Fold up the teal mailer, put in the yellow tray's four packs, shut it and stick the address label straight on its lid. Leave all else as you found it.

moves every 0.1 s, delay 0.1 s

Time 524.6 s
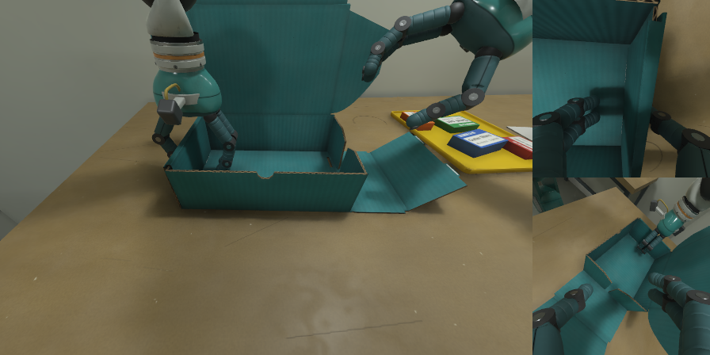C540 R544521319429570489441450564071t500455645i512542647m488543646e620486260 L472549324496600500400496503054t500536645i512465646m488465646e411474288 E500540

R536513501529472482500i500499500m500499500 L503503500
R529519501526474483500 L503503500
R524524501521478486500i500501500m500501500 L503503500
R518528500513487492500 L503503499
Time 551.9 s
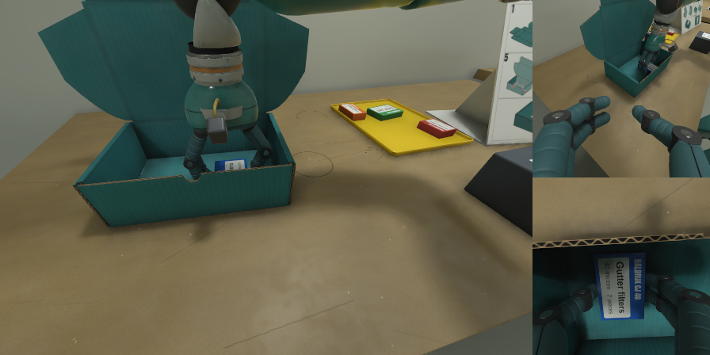C540 R485552315500600500401500485053t500465646i512535647m488535647e560486318 L412508274552558563577500436027t500523645i512478646m488478646e376451167 E474540

Rt500494500i500505500m500505500
Rt500496500
hold
hold
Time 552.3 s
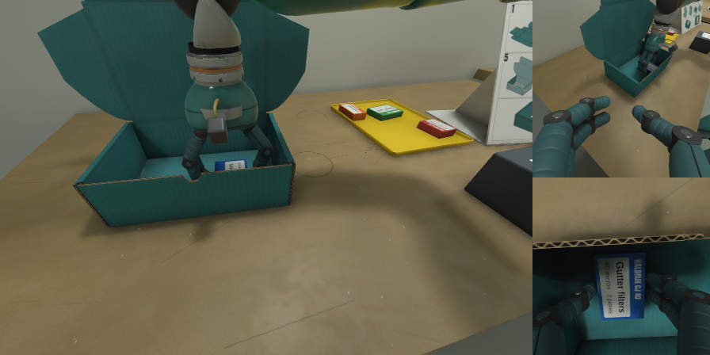C540 R485552315500600500401500485063t500459646i512540647m488540647e560486318 L412508274552558563577500436027t500523645i512478646m488478646e376451167 E474540

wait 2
R500475500e500484504
R500450500
R499440500
R502447500t500496500i500504500m500504500
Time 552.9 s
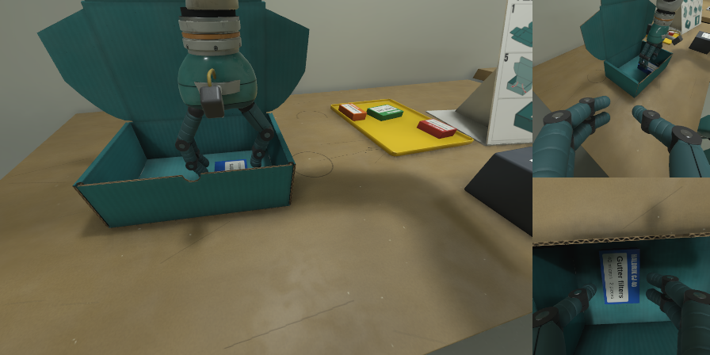C540 R485542316500600500401500485064t500459646i512540647m488540647e560480319 L412508274552557563577500436027t500523645i512478646m488478646e376451167 E474540

R510463503500503500500t500495500
R523481508500509500500
R547492517499518500500
R569495525499526500500
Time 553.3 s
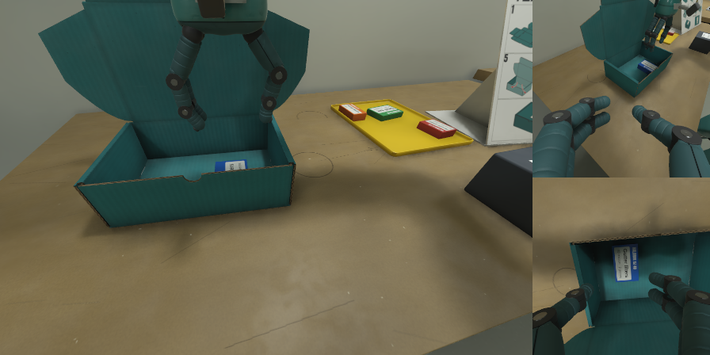C540 R490526317500600501400500491071t500455646i512544647m488543647e565472320 L412509274552557563577500436027t500523645i512478646m488478646e376451167 E474540

R580498531500531500500e576484482
R582499534500532499500e572479475
R574500537499529499500
R567503542500526500500
